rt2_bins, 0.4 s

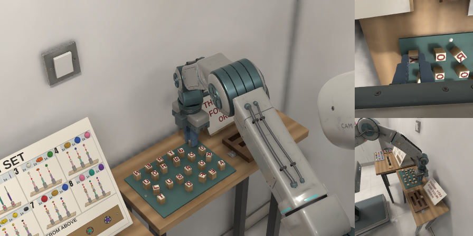R 674 -201 26, -1 0 -100, -100 2 1, 16. Base. Camera -171 533 1056, 59 -48 -64, -65 -76 -3

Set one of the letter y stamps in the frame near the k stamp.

0 126 125 148 128 128 128 255 128 128 128
